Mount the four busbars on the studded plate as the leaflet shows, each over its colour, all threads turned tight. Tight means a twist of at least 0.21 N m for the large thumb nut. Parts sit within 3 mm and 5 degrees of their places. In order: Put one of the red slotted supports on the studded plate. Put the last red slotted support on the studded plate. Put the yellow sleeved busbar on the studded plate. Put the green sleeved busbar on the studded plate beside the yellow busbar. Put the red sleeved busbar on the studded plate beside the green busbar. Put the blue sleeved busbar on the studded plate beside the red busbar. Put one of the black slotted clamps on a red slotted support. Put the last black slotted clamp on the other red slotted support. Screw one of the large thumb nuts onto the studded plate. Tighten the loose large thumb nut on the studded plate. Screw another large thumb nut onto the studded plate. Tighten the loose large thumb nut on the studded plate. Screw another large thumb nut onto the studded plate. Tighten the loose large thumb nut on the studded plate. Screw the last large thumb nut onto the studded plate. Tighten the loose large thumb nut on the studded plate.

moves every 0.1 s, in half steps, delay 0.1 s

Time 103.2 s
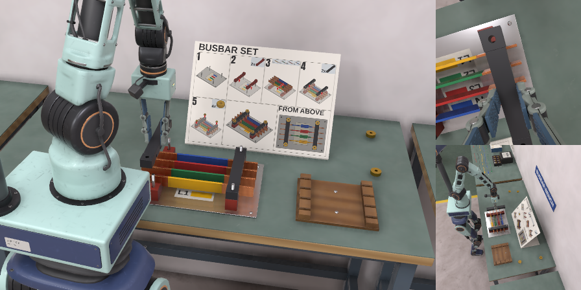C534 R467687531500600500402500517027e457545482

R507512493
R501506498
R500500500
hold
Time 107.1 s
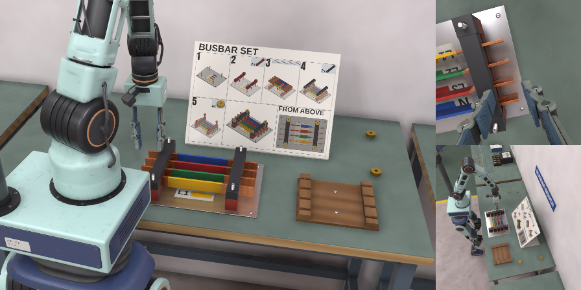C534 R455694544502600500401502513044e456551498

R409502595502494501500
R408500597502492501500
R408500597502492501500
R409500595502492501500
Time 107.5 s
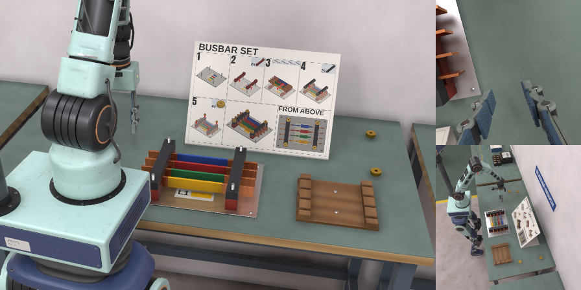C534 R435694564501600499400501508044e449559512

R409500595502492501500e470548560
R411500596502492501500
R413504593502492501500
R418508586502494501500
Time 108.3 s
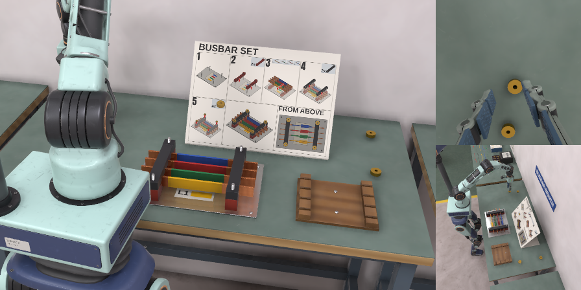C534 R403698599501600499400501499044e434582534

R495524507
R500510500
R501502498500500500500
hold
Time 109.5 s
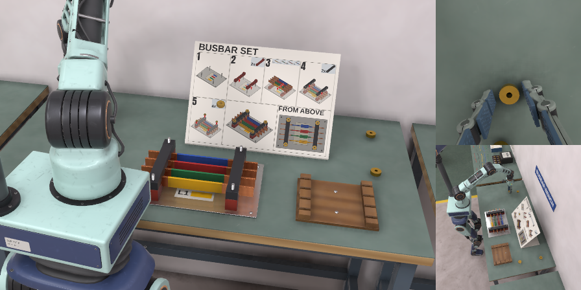C534 R402712600501600500400501499044e432589538

R500498500500500500472
hold
hold
hold
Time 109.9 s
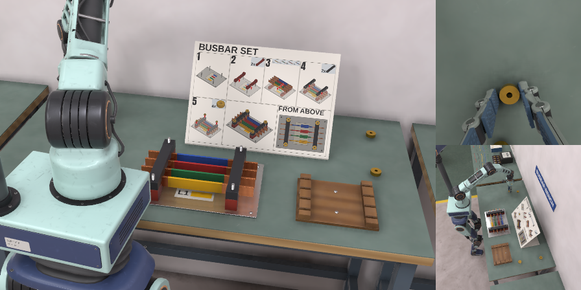C534 R402712600501600500400501499028e432589538

hold
hold
hold
hold
R501472498500478500500
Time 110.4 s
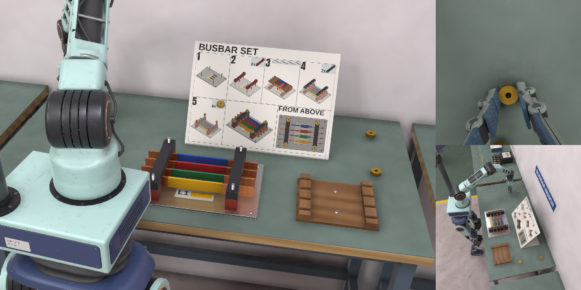C534 R402712600501600500400501499028e432589538

R506442495502454501500
R527420482502426501500
R546420469500406500500e570446466
R563432459500396500500
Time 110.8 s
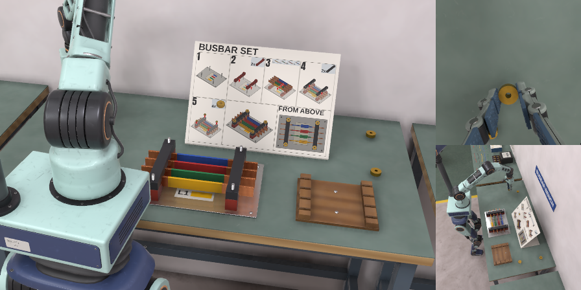C534 R407697597501600502414501449028e442579532

R574450450498394499500
R581468444498394499500
R585478442498394499500
R585486442500396500500
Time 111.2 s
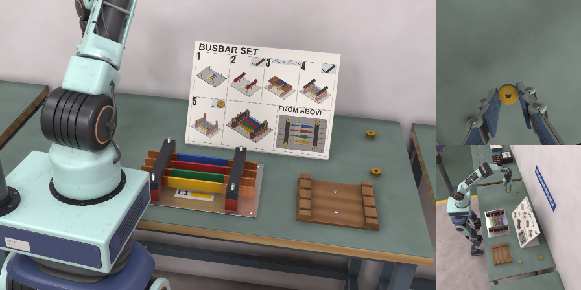C534 R425689585500600502476502403028e460569521

R586492440500394500500
R586496440498392499500e587494446
R585500442498396499500
R588502440500394500500
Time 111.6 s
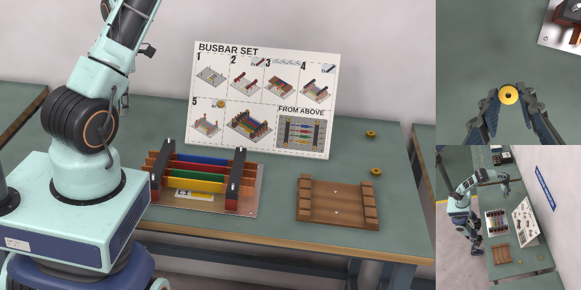C534 R443688572500600501553501415028e478567509

R587500442500394500500
R585500442500396500500
R585502442500396500500
R574504450501410498500
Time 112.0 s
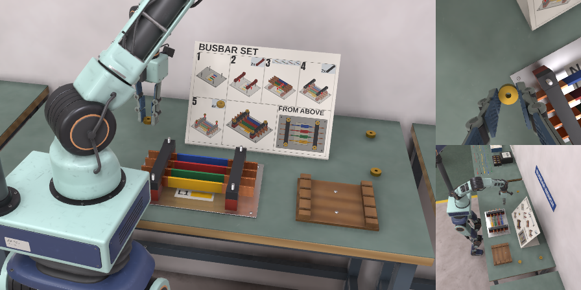C534 R462688559498600501597502477028e494569493

R561508458501424498500
R541514473498452499500e536522469
R523520484498476499500e524520490
R511514495
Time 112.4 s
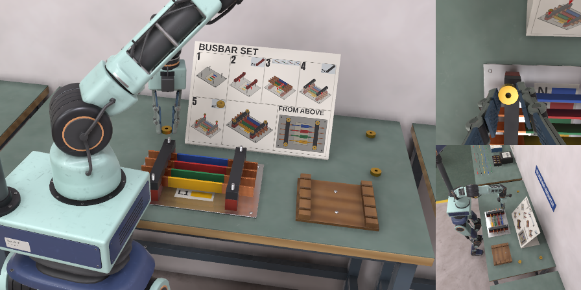C534 R472691552499600500599501516028e503573486

R501506498
hold
hold
hold
R502500501
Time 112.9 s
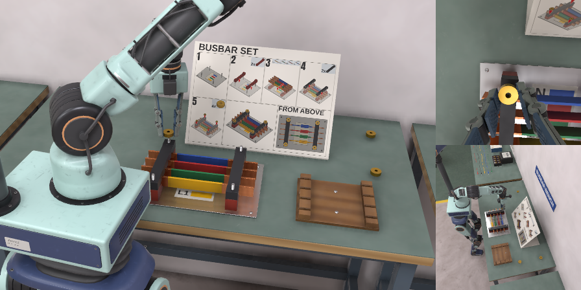C534 R472692552499600500599501516028e503573486

R502502501500500497500
R502506504
R500508503500500497500
R502510501
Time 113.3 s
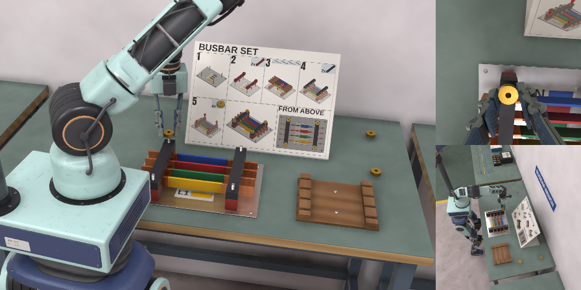C534 R472693553501600499599499516028e502573487

R501510498
R500510500
R500512500
R500510500
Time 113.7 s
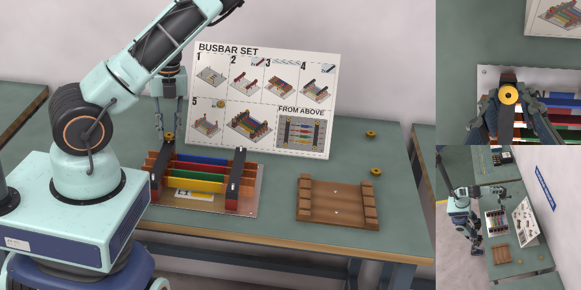C534 R472695552501600499599499516028e502574489

R500506503
hold
hold
R502502501500548500500
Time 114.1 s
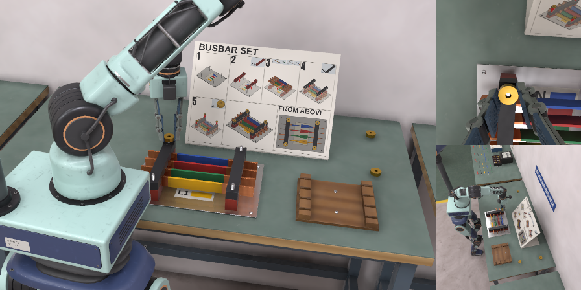C534 R472696552501600499599499516028e503574489

R502502501500596500500
R500502500500614500500
R500502500500616500500e464472514
R500502500498616499500
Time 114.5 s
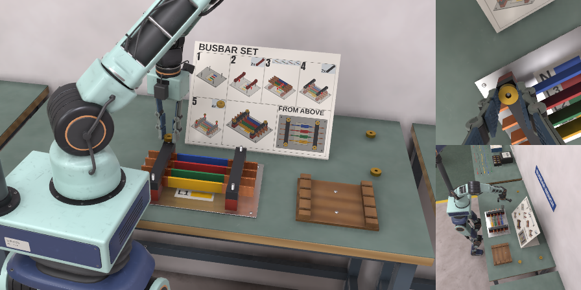C534 R472696552500600499582499443028e495568491

R500502500499616502500
R500502500499616502500
R500502500497618500500
R500502500497618500500
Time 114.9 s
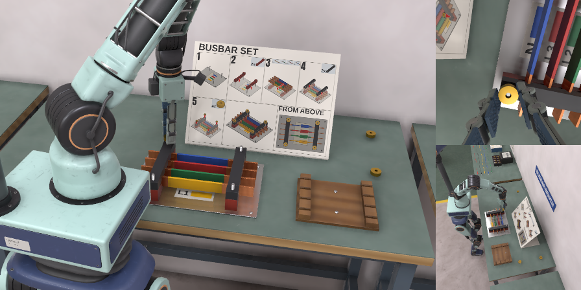C534 R472696552499600500508500400028e486562494

R500502500498614499500
R500502500497614500500e462486515
R499502502497614500500
R499502502497616500500
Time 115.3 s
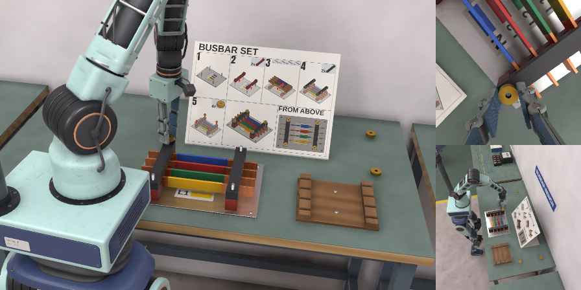C534 R472696552499600501430500429028e477558496

R499502502497614500500
R500502503497616500500
R500502503499614502500e469494513
R500502503499616502500
